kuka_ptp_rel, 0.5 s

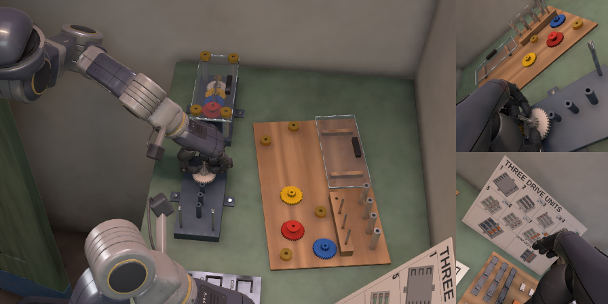R joints 43 84 -38 101 59 -115 34, 491 -240 305, 0 0 -100, 100 0 0, 96, tips 15 -12 123, 21 106 124, 4 106 125, -13 107 122, -28 104 102. L joints 78 56 -96 127 30 -82 49, 411 234 43, -1 0 -100, -100 -9 1, 13, tips 17 -27 107, 18 -67 107, 6 -43 74, -10 -40 65, -21 -39 59. Torso joints 546. Base. Camera 523 -634 1166, -5 64 -77, 100 9 1

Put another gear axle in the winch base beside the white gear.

L: PTP_REL {A1 -3.22, A2 2.28, A3 6.34, A4 0.97, A5 4.69, A6 -4.15, A7 0.14}
L: GRIP(7.9)
L: SET_thumb({thumb_x 0.1, thumb_y -2.9, thumb_z -0.4})
L: SET_index({index_x 0.0, index_y 2.3, index_z -0.4})
L: SET_ring({ring_x 0.0, ring_y -1.0, ring_z 0.7})
L: SET_little({little_x 0.9, little_y 0.1, little_z 0.1})
